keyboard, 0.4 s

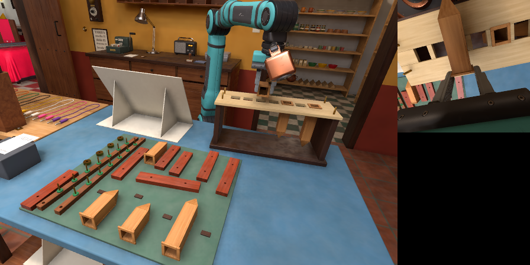R 238 208 739, 2 100 10, 97 1 -24, 41. Base. Camera 1248, 2 47 88, 100 -4 0

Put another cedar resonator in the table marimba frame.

> a1 r36 w8 k12 e4 j9 x6
